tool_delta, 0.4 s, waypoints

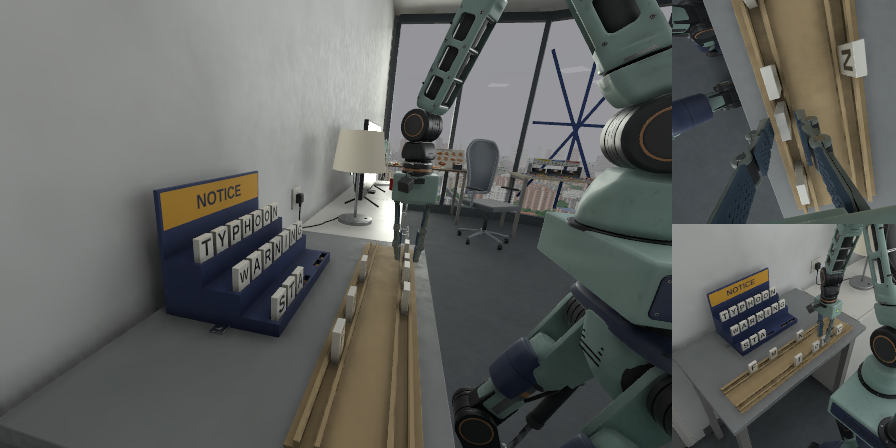R 183 247 660, 2 100 -1, -97 2 23, 30. Base. Camera 312, 2 28 96, 100 -6 0

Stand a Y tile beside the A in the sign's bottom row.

R500500515500500500500 B500500500
